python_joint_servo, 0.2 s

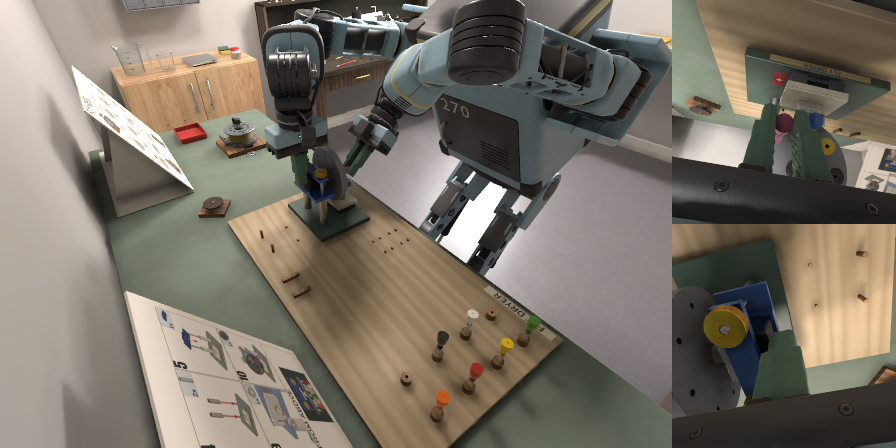R joints 130 10 -98 69 -78 88 -33, 587 -37 135, 1 0 -100, 100 1 1, 0. L joints 141 -7 -113 114 62 -83 129, 440 -71 91, 70 1 -71, -1 100 0, 14. Torso joints 382. Base. Camera 856 522 522, -41 -65 -64, -83 55 -3
right.servo_j([2.269, 0.176, -1.708, 1.196, -1.358, 1.543, -0.577])
right.gripper.move(0.000)
left.servo_j([2.461, -0.131, -1.971, 1.998, 1.076, -1.447, 2.247])
left.gripper.move(0.014)
torso.move(0.382)
base.move(0.000, 0.000, 0.000)

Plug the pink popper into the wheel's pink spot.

right.servo_j([2.270, 0.177, -1.708, 1.198, -1.357, 1.544, -0.576])
left.servo_j([2.456, -0.126, -1.976, 1.983, 1.071, -1.437, 2.232])
left.gripper.move(0.000)
